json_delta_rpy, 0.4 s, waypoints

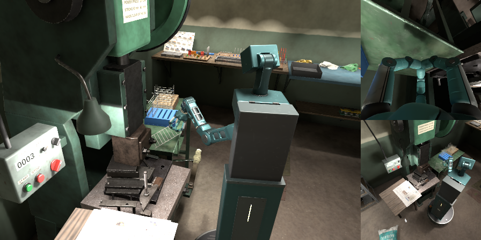R 502 400 869, -19 41 -89, -97 5 23, 0, tips 0 -7 137, 7 4 137, -8 5 137. Base. Camera -989 247 1754, 88 7 -47, 9 -100 3

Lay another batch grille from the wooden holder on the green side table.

{"arm": {"position": {"x": 6.7, "y": -15.1, "z": -54.1}, "rotation": {"roll": -16.9, "pitch": -7.6, "yaw": 0.9}, "thumb": {"thumb_x": 0.0, "thumb_y": 5.0, "thumb_z": -4.0}, "index": {"index_x": -6.0, "index_y": -3.5, "index_z": -5.0}, "middle": {"middle_x": 7.5, "middle_y": -4.0, "middle_z": -5.0}}, "base": {"forward": 0.1, "left": 0.0, "turn_left": 0.0}}
